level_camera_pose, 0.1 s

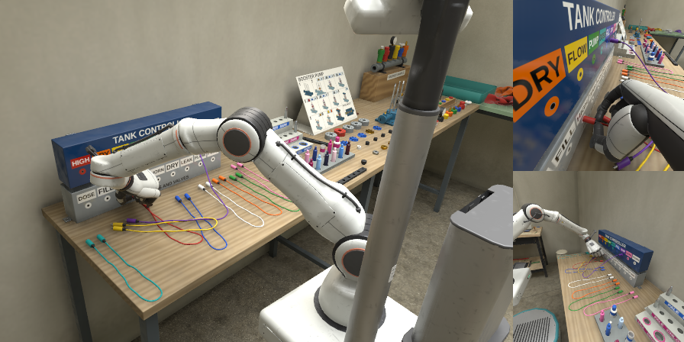R -373 709 1111, -36 86 35, 69 0 72, 0, tips 24 56 154, 29 78 157, 9 63 90, -14 59 80, -31 59 73. Base. Camera 746, 3 46 89, 100 -6 0
R407677528464586535569500572000t500500500i500500500m500500500r500500500l500500500 B500500500

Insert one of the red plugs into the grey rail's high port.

R405676529463586535568500573000t504524486i502476484m500501499r500501499l500500499
